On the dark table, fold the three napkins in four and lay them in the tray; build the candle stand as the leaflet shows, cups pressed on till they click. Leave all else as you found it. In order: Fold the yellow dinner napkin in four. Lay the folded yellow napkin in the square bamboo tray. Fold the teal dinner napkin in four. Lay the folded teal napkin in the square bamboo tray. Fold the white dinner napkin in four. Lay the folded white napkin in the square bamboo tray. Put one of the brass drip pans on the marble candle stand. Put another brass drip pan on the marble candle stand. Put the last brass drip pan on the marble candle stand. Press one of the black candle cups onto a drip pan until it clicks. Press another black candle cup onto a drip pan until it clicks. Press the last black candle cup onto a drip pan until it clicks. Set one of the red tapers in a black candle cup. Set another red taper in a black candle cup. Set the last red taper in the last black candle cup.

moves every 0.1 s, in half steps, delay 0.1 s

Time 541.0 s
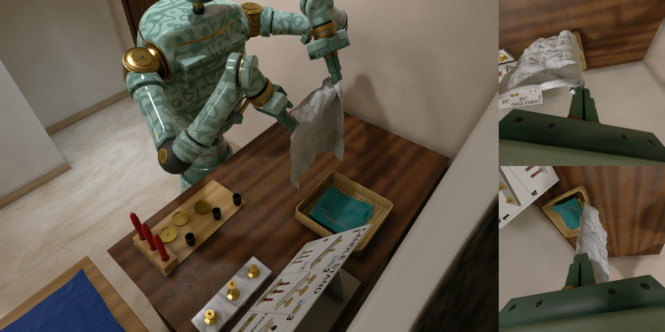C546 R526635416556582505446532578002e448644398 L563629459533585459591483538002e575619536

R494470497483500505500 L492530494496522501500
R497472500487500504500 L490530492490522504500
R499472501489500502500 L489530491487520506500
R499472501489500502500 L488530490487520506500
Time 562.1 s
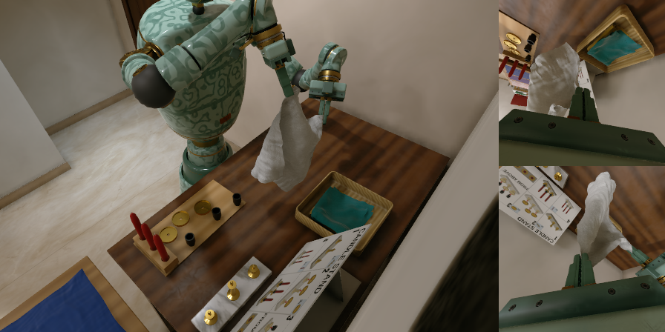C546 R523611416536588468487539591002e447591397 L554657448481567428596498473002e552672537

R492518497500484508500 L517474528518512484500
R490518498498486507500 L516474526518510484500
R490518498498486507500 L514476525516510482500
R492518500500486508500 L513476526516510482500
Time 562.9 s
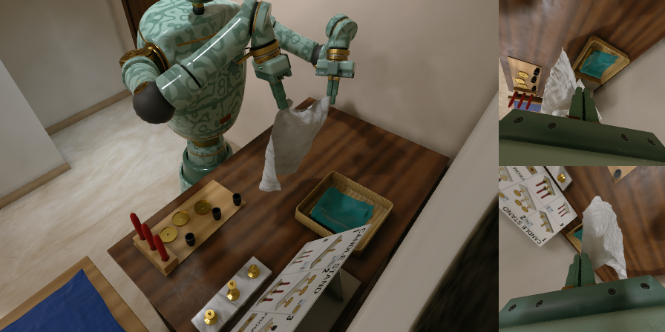C546 R520620415532592475462536585002e446600394 L561647459491587451589485457002e569648540

R494522503500486508500 L507476523516512482500
R493520504498484507500 L506476522518512484500
R493522507501484507500 L503476521518510484500
R493522507501484507500 L500476521516508482500
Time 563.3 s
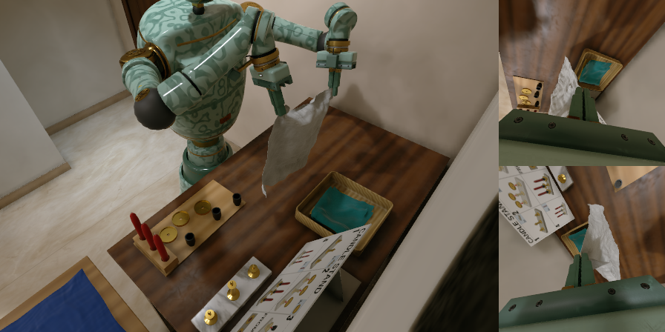C546 R518625415528593478450534580002e446604393 L563642463499593463583480447002e573635540

R490524509502482509500 L499476523516508482500e511432509
R487524512502480509500 L496476525516508482500e509426513
R487524515502480509500 L493478525515508484500e505428514
R487522515501482507500 L493480522516506485500e501436510
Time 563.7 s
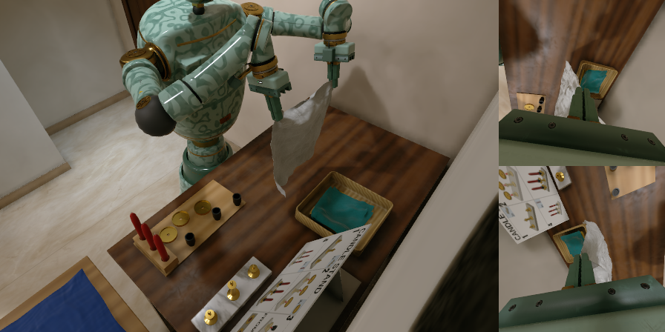C546 R516631417525595483438529573002e445608393 L563638468510596475576476440002e576621542

R488518511503488506500 L495484518512504489500e498452504
R493512507501492504500 L494490511507504493500e498468504
hold
L499496501
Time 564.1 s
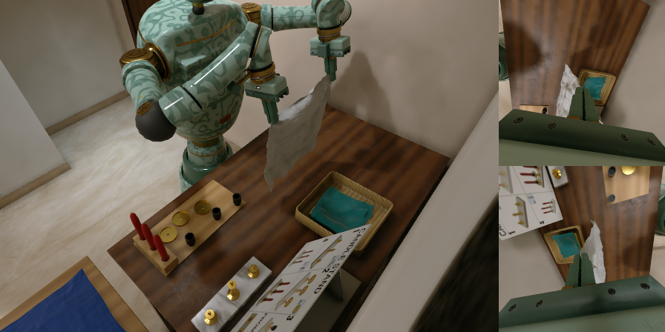C546 R514635419522597487429525566002e445611392 L562635472518597483572476435002e576610544

hold
hold
hold
hold
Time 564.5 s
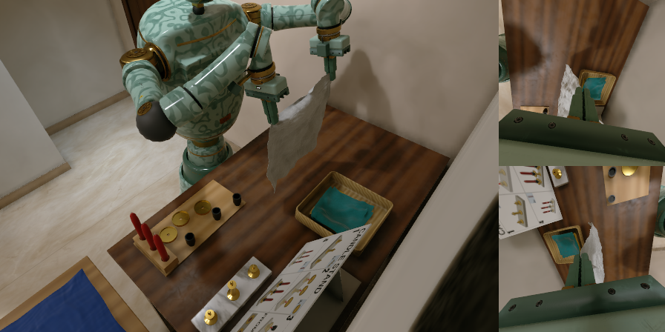C546 R514635420522597487429525566002e445611392 L562634472518597483571476434002e576609544

hold
hold
hold
hold
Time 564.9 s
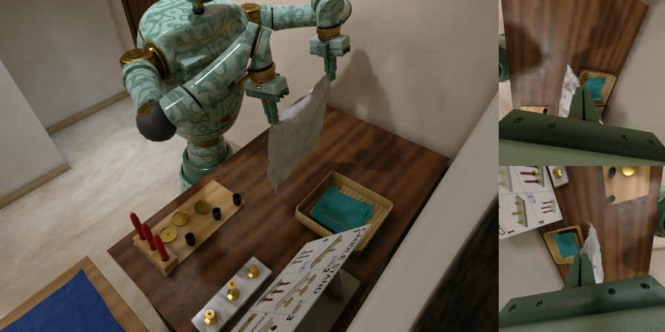C546 R514635420522597487429525566002e445611392 L562634472518597483571476434002e576609544

hold
hold
hold
hold
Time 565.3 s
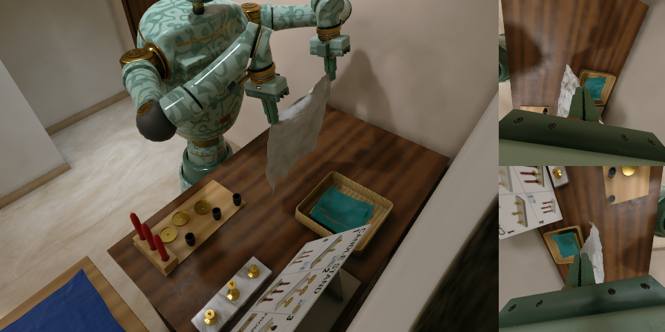C546 R514635420522597487429525566002e445611392 L562634472518597483571476434002e576610544

hold
hold
hold
hold
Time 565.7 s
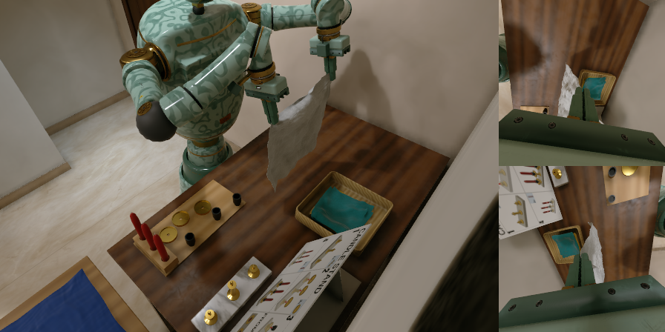C546 R514635420522597487429525566002e445611392 L562634472518597483571476434002e576610544

hold
hold
hold
R499500499 L501500501
R499502499 L503502500
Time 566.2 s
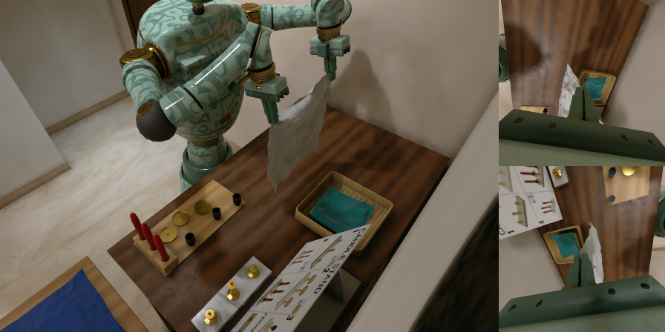C546 R514635420522597487429525566002e445611392 L562634472518597483571476434002e576610544

R500504494 L506504500
R500504492 L508504500
R501504489 L510504502
R499504490 L508504500
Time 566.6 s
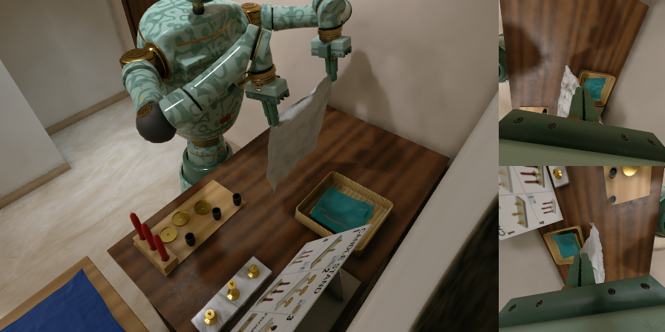C546 R514636418522597487429525566002e445612392 L563635472518597483571476434002e576611544

R499502493 L507504499
R500502494 L506502500
hold
hold
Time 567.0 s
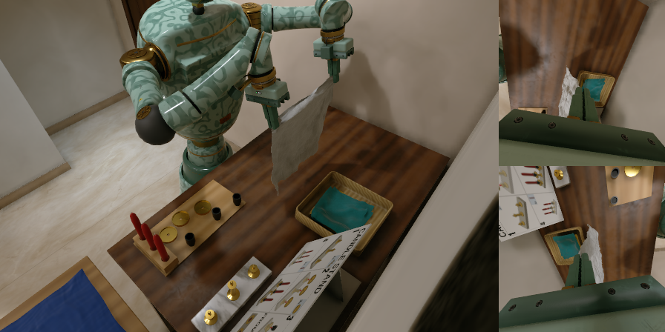C546 R515637416522597487429525566002e444613392 L565636472518597483572476434002e576612544

R499498501
hold
hold
hold
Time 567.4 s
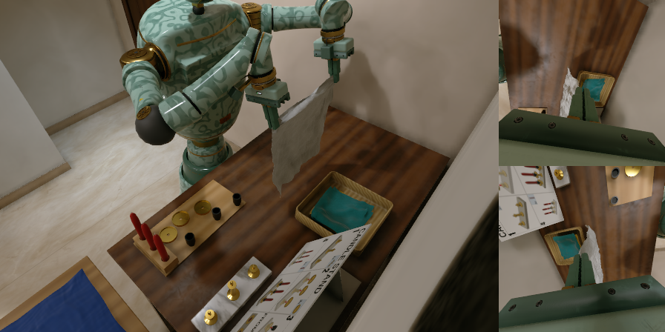C546 R515637416522597487429525566002e444613392 L565636472518597483571476434002e576612544

hold
hold
hold
hold
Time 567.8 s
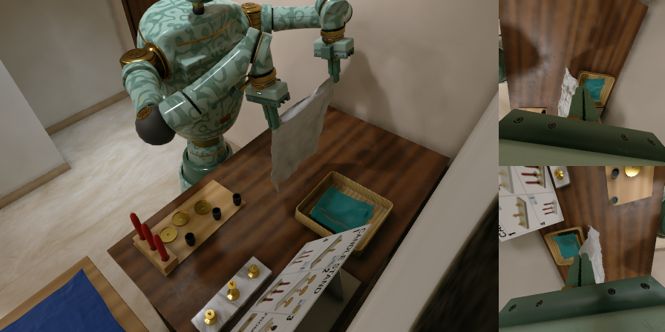C546 R515637416522597487429525566002e444613392 L565636472518597483571476434002e576612544

hold
hold
hold
hold
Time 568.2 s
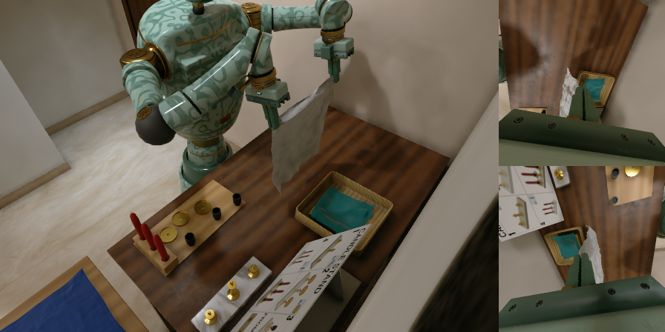C546 R515637416522597487429525566002e444613392 L565636472518597483571476434002e576612544

hold
hold
hold
hold
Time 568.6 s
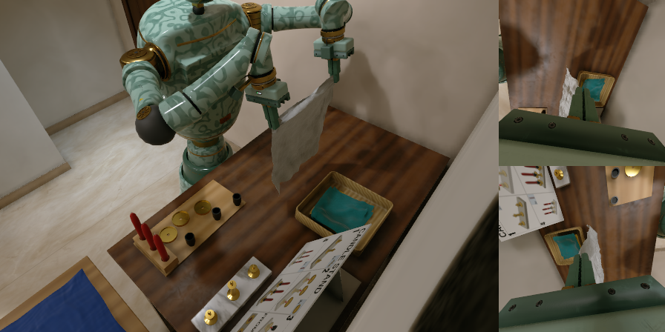C546 R515637416522597487429525566002e444613392 L565636472518597483571476434002e576612544

hold
hold
R500500500501500499500
R499500499 L501500501
R499500496503498497500 L503502500
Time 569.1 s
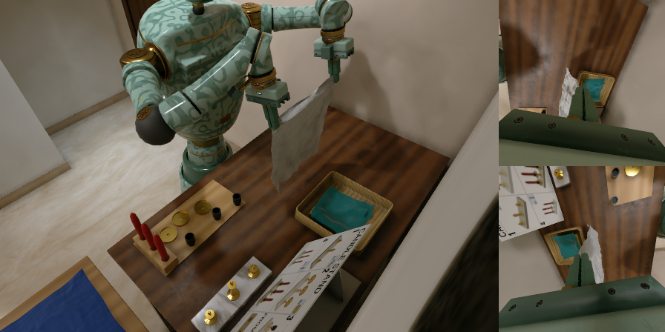C546 R515637416523597487429525566002e444613392 L565636472518597483571476434002e576612544

R499500496506498495500 L503502500499500501500
R499502496506498495500 L503502500
R499502496506498495500 L504500499497500500500
R499500496 L504500502
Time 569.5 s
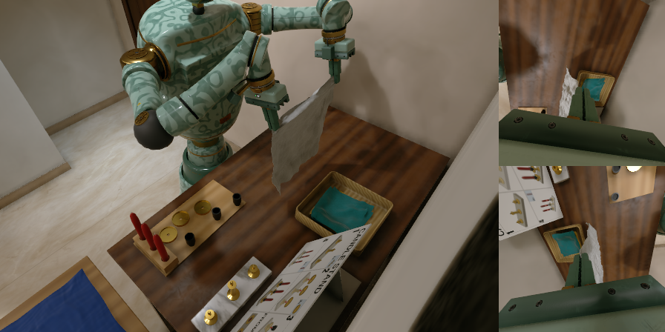C546 R515637416526596491429525566002e443616391 L566637472517597482572476435002e576613545

R499502496501500499500 L501500501499500501500
R499500499500500497500 L501500501
hold
R499498501500500500500
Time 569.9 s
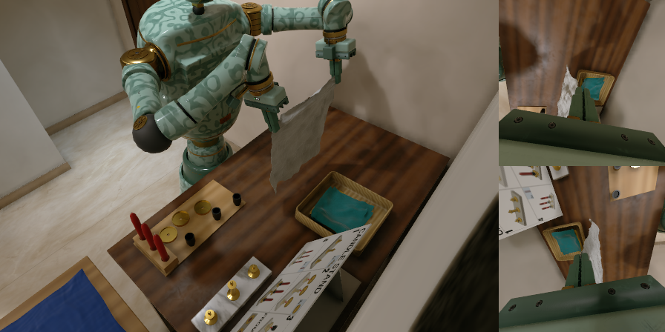C546 R515637415528596494429525566002e441618390 L566637472516597481572475435002e576614545

hold
hold
hold
hold
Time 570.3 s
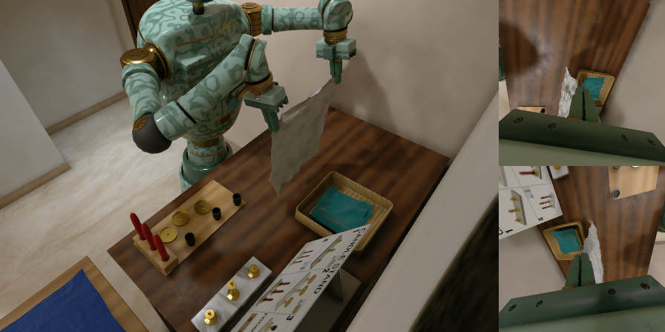C546 R515637415528596494429525566002e441618390 L566637472516597481572475435002e576614545

hold
hold
hold
hold
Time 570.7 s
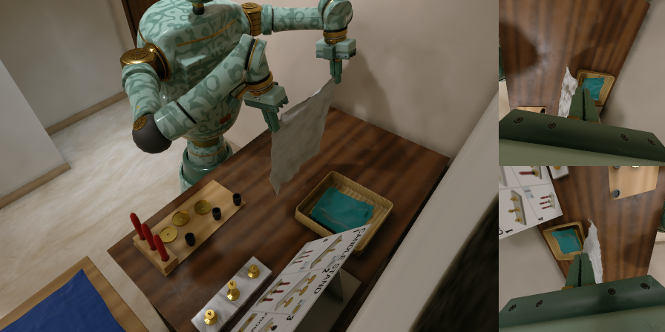C546 R515637415528596494429525566002e441618390 L566637472516597481572475435002e576614545

hold
hold
hold
hold
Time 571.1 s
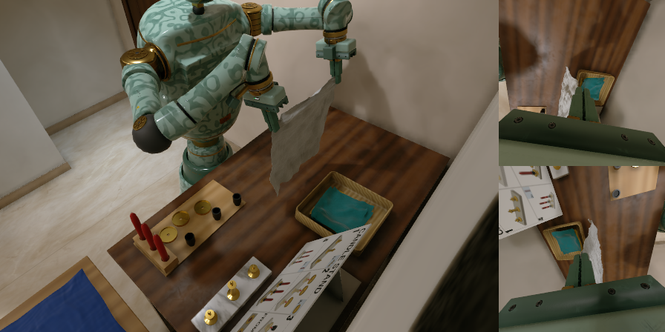C546 R515637415528596494429525566002e441618390 L566637472516597481572475435002e576614545

hold
R502506496 L501506499
R503516494501500501500 L504516496501502501500
R504532496503500503500e506530503 L504532496503500503500
R503544497504500504500e504536504 L504544499506500503500
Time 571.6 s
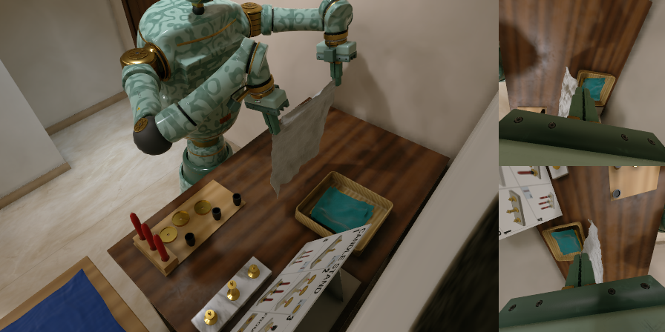C546 R515640414528596495429524566002e441620390 L567640471515597482572477434002e576615545

R494548505504500507500e496534501 L494548508507500505500
R481546515504500507500e489530499 L482546516504500504500
R472544523505500506500 L473544524505500506500
R467538530505500506500 L469538528507500507500
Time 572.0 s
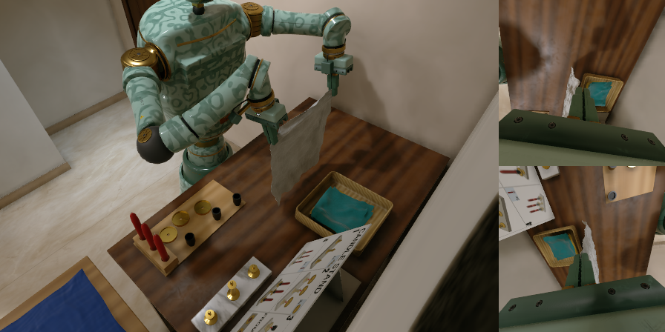C546 R513650416523597498428519567002e441627391 L565650473512598485573481434002e576622546

R466536531507500507500 L466536531507500507500
R466536531507500507500 L467536532507500507500e499520517
R466536531507500507500 L469536531510500508500
R467538530507500510500 L467538530510500508500
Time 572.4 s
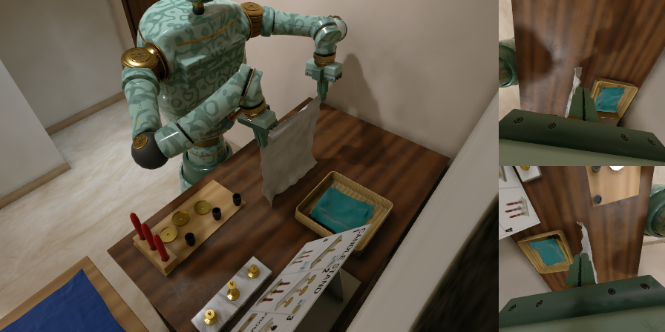C546 R506659423519598503427512568002e437632390 L558658479506599490573489433002e576626550

R469538528507500510500 L467540530508500509500
R469540528508500509500 L469540528507500507500
R469540528507500507500 L469540528507500507500
R470540527507500507500e486530505 L470540527508500509500
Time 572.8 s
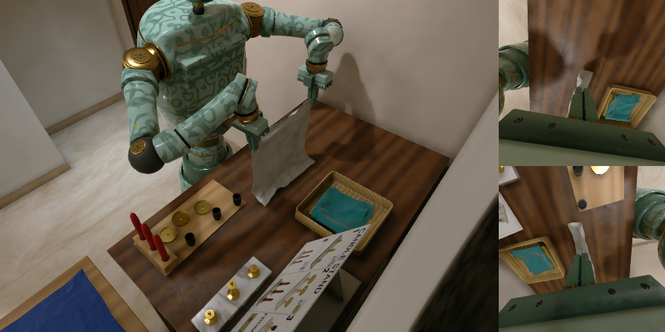C546 R500668429512599508427503568002e434636390 L551667486501600496574497433002e576630553

R470540527507500507500e487532506 L470540527508500509500
R470540527507500507500e485530508 L470542527507500507500
R470542527507500507500 L469542528505500506500
R470542527507500507500 L472540528505500506500
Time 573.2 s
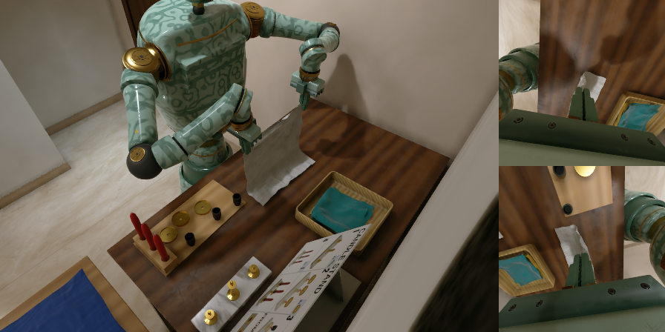C546 R494677435507599513427496568002e430642392 L545676491495600501574504433002e575635556

R472540526505500506500 L473540527507500507500
R475536523505500506500 L475536523507502507500e491530511
R481526518503500506500 L481526518
R487516512501500504500 L488516511503500503500
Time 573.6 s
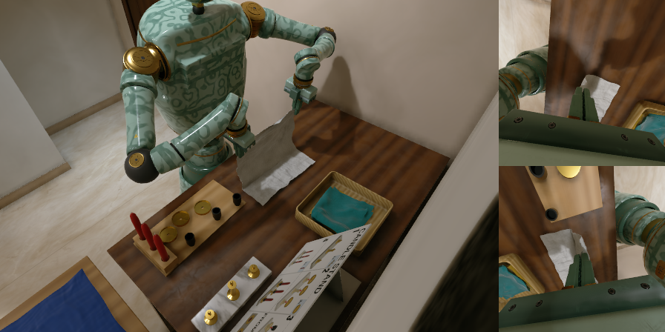C546 R488685440503598518427490568002e427648394 L539685497490599505573511433002e573641560

R494508505 L494508505
hold
hold
hold
hold
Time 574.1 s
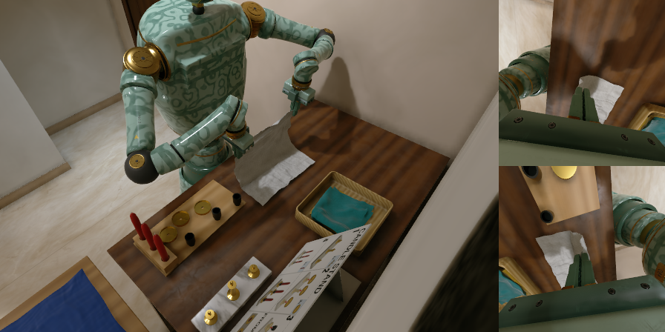C546 R487687441501598518428489568002e426650394 L538686498489599506573512433002e572642560

R502504496503500503500 L503506497501500501500
R503512492505500506500 L506512492504500504500
R509524483507500510500 L511524482508502509500
R514534477508500515500 L515532472511502512500
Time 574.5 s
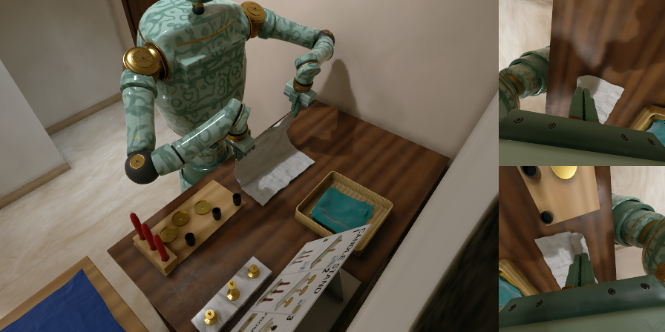C546 R488689440498598521428485568002e426650394 L539688496486599508573515433002e572643560

R515538472511502515500 L520538468512502513500
R517540471511502512500 L523538468511502512500
R515540472511502512500 L521540470509502510500
R515540472509502513500e518522514 L520540471509502510500
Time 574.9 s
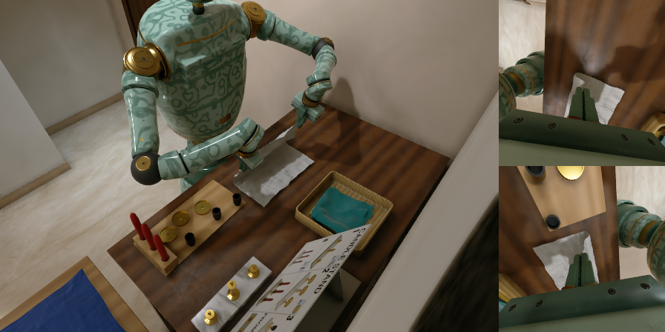C546 R491697434488595528431472567002e428653396 L543696489477596517569528434002e571647552

R517542471508502512500 L520542471509502510500
R517542474509502510500 L520544471509500510500
R515542475509502510500 L520544471508500512500
R514544477508500509500 L518544473507502510500
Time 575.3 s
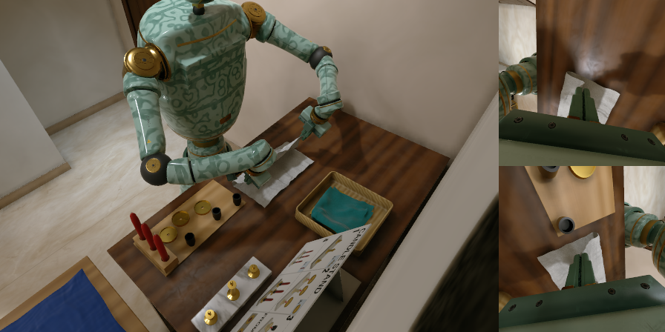C546 R495707428480591536435460565002e433657399 L548706483469592525566540436002e568652543

R512544478505500509500 L518544475507502507500
R512542481504502507500 L515542478507502507500
R509532486504502504500 L511532485504500504500
R503520492 L506520492501500501500
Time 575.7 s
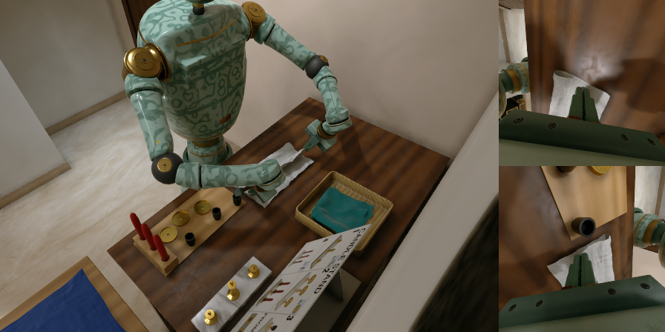C546 R498716423474588541438453563002e439660403 L551715477463588530562548437002e563656533

R500508497500500500500 L503508497
L500502500500500500500
hold
R500498500
hold
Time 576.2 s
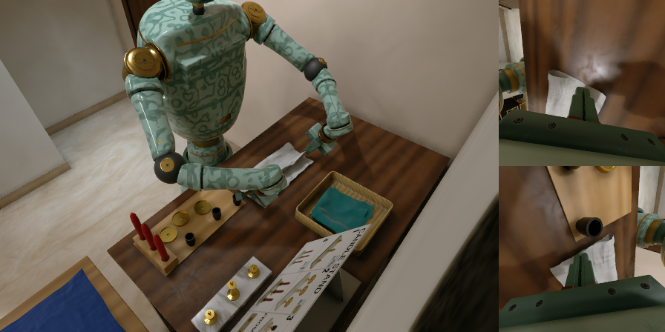C546 R498718422474587541439452563002e440661404 L552717476463588530562548438002e562657531

hold
R500502500501500501500 L500500500501500501500
R503504497503500503500 L501504499503500503500
R504508496504500504500 L504508496504500504500
R506512495504500507500 L507512493505500506500
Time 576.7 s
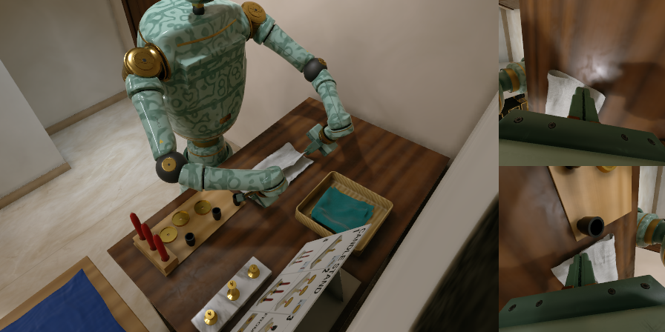C546 R499718422473586543440450562002e442661405 L552718476461587531561550438002e561657530

R507514493505498509500 L509514495505500506500
R507514493505500506500 L507512493505500506500
R504510496504500504500 L506508495504500504500
R503504497503500503500 L503504497504500502500
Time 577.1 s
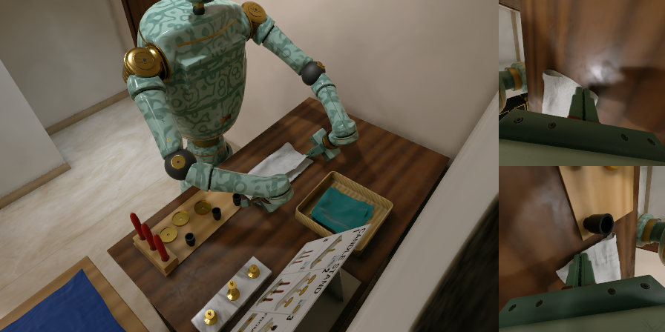C546 R501722420468583546442445560002e447661407 L554721475457583535558555441002e559658524

hold
R500500500
hold
hold
R501498499 L500500500
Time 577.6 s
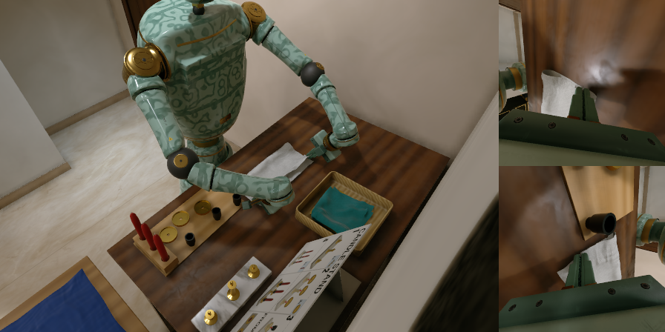C546 R501722420468582547443444559002e449661408 L554721474457583536558556441002e558657522

R503498497500498500500
R504498496 L501498499
R505500493500498500500 L501498499
R506500492500496500500 L502500496503498500500
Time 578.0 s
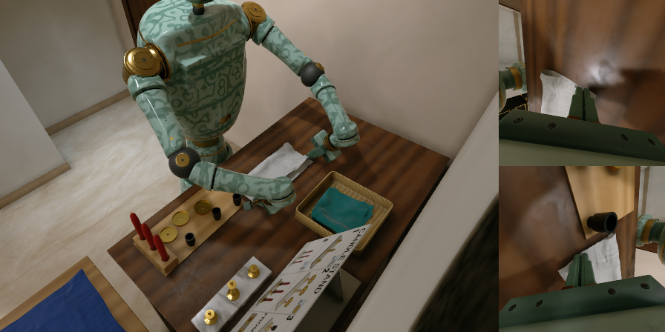C546 R502722419467582547442443559002e450661409 L555721474457583536558556441002e558657521

R506498492
R506498495 L501498499
R503498497499498499500 L503498500499498499500
R501498499
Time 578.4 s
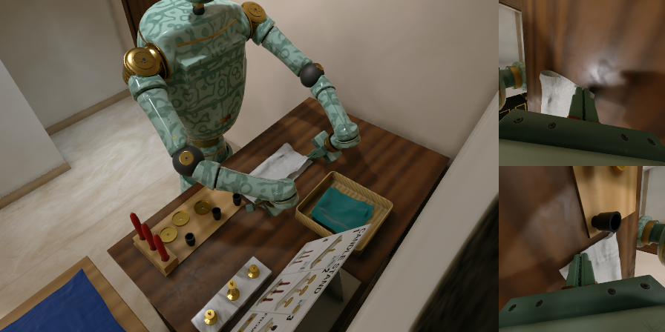C546 R503722418466582546441443558002e453660410 L555721473456582536559557443002e557657520

L499500501500500500500
hold
hold
hold
R499496499500500500508 L500496500500500500510
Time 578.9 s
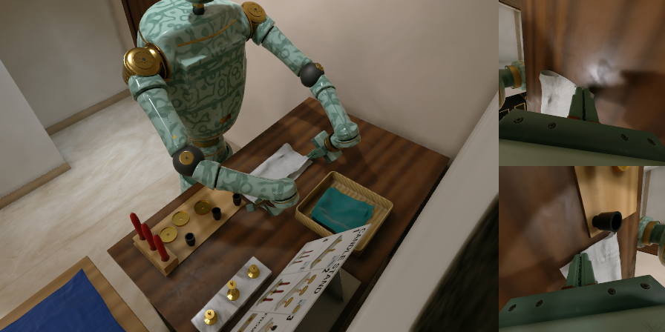C546 R503722417466582546440444557002e453660410 L555722473456582536559557443002e557657520

R499494499500500500520 L500492500500500500520
R500490500 L500488500
R503488500 L503486497
R506480495496498498500 L507480493499498496500
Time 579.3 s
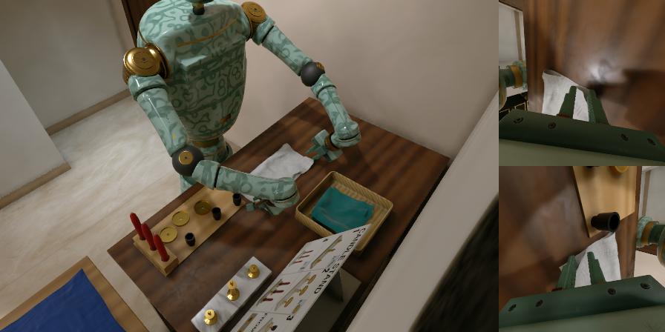C546 R503720417466582546440444558022e453659409 L555720473456582536559557443022e558656520

R509470492493494495504 L508472490496496493504
R509456492492488488500 L507458493496492487500
R507446496491482484500 L506446497495486480500e527480535
R503446497489480483500 L499444501495480477500
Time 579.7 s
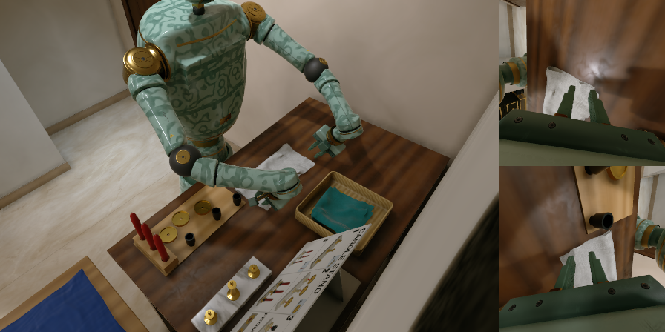C546 R505713415469587539434451556026e452656406 L557713471461586532566550444026e561653522

R503450500490476480504 L494448505497478476505
R504456502491474481500 L491456508498478477500
R507462502491474481500 L490462509497476479500
R506466503492474483500e490500495 L487466509497474481500
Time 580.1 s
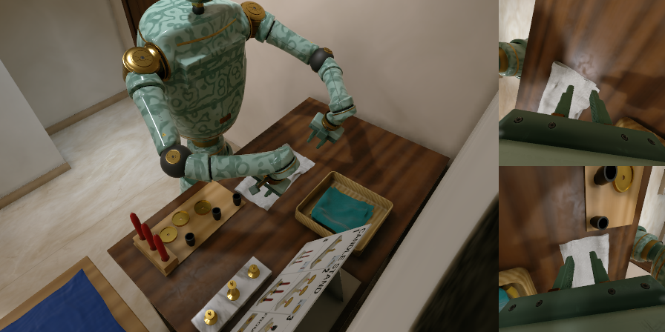C546 R506703416476593527418465546030e447652402 L556702473473593524582535455031e567648531

R504468504494472484504 L484468509496472484503
R504472504495470486500 L480472510495472486500
R505474506495470488500 L477474513495472486500
R504476507494472487500 L474476513496472487500
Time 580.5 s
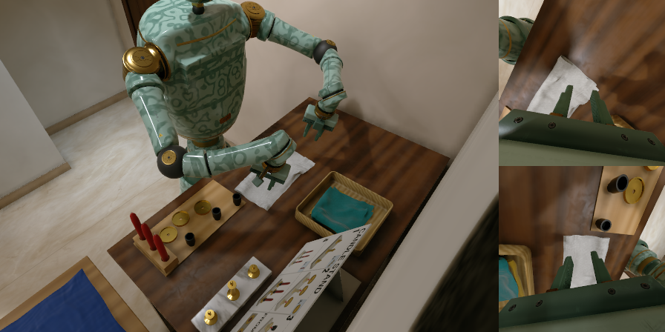C546 R508696416482597518407478528034e445652401 L552696475481597515594522473034e570644538

R504480507495472486504 L472480514496472487504
R505484506495472486500 L470484514495472486500
R505488509495474488500 L468488516496474487500
R504492507495480491500 L475492512498480491500
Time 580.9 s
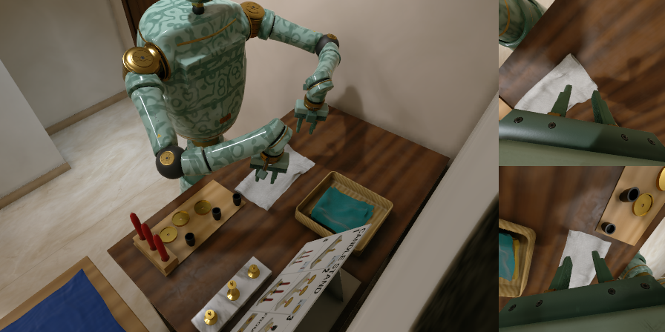C546 R509692418489599510401488508038e445652400 L546692478489599509599511493038e572640542

R503496506497488494500 L485496508497488494500
R501498501500494497500 L493498504
hold
hold
